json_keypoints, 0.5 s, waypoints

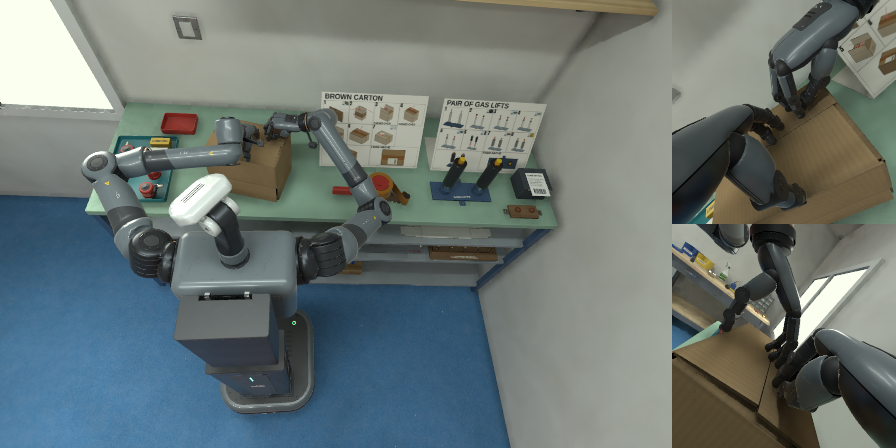R 601 -51 1050, 12 49 -86, 17 84 51, 0, tips 14 48 121, 24 51 125, 6 54 126, -13 52 121. L 542 17 1055, 1 1 -100, -99 14 -1, 78, tips 17 -8 124, 29 -108 120, 6 -97 125, -16 -85 122. Base. Camera -324 -156 2044, 49 -10 -86, -5 -100 8
{"right": {"points": [587.3, -110.6, 1153.0, 599.4, -59.7, 1044.6, 602.9, -42.8, 1054.7], "thumb": [14.3, 47.6, 120.5], "index": [23.8, 51.3, 124.9], "middle": [5.6, 53.8, 126.3], "ring": [-13.0, 51.5, 121.3]}, "left": {"points": [541.2, 16.5, 1175.1, 493.5, 24.3, 1054.8, 590.5, 10.1, 1055.4], "thumb": [16.9, -8.2, 124.1], "index": [29.4, -108.3, 120.5], "middle": [5.6, -97.2, 124.7], "ring": [-16.0, -85.4, 121.6]}, "base": [0.0, 0.0, 0.000]}

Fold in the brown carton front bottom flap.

{"right": {"points": [595.4, -104.8, 1155.2, 614.8, -56.5, 1046.6, 620.7, -40.3, 1056.7], "thumb": [18.3, 55.4, 117.8], "index": [22.8, 42.3, 121.1], "middle": [5.6, 45.8, 122.0], "ring": [-12.6, 51.7, 121.2]}, "left": {"points": [566.3, 29.6, 1172.4, 508.8, 39.0, 1052.5, 623.5, 21.9, 1052.2], "thumb": [16.7, 14.1, 121.4], "index": [29.2, -105.1, 123.7], "middle": [5.6, -108.2, 124.1], "ring": [-18.3, -108.7, 120.7]}, "base": [0.1, 0.0, 0.000]}
